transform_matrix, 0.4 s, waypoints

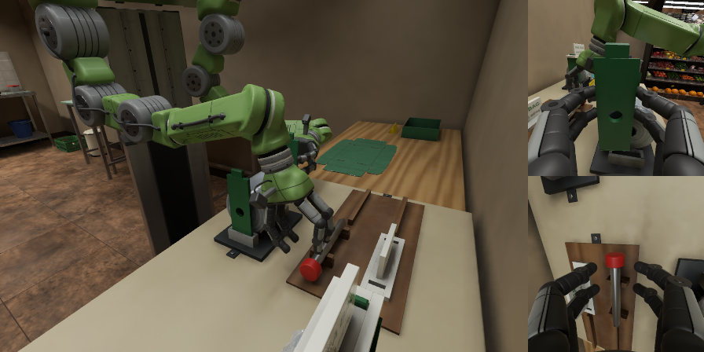R 635 44 83, 34 13 -93, -87 -34 -36, 52, tips 18 -34 147, 18 34 147, -18 34 147, -18 -34 147. L 456 151 161, 45 -89 -4, -89 -45 6, 49, tips 19 32 146, 18 -33 146, -18 -33 146, -18 32 146. Base. Camera 921 -238 400, -75 51 -41, 58 81 -4
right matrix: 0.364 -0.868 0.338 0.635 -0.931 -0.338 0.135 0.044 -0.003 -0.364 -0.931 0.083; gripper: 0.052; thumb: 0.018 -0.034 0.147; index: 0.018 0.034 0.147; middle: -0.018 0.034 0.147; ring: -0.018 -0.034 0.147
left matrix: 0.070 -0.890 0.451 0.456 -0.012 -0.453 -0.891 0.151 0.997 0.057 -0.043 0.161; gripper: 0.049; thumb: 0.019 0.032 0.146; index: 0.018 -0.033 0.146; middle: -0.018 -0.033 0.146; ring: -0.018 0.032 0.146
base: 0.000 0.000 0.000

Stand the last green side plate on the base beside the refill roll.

right matrix: 0.363 -0.865 0.347 0.637 -0.932 -0.337 0.135 0.042 0.000 -0.372 -0.928 0.078
left matrix: -0.002 -0.932 0.363 0.428 0.005 -0.363 -0.932 0.135 1.000 0.000 0.005 0.153; gripper: 0.034; thumb: 0.019 0.002 0.135; index: 0.018 0.010 0.128; middle: -0.018 0.011 0.128; ring: -0.018 -0.010 0.128
